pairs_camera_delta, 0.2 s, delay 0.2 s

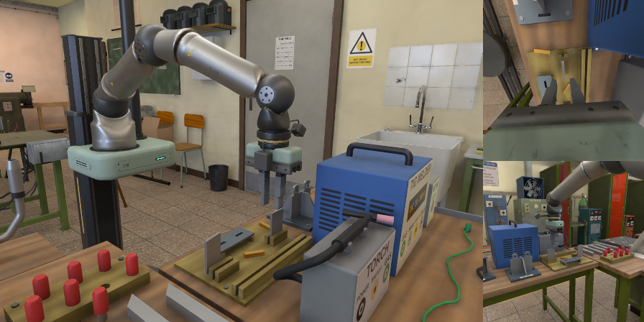R 65 85 679, -1 97 24, 77 16 -62, 25. Camera 354, 1 -97 -24

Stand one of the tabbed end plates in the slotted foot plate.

position x=+0 y=+3 z=+1 rotation rx=-0.2 ry=+0.3 rz=+0.0
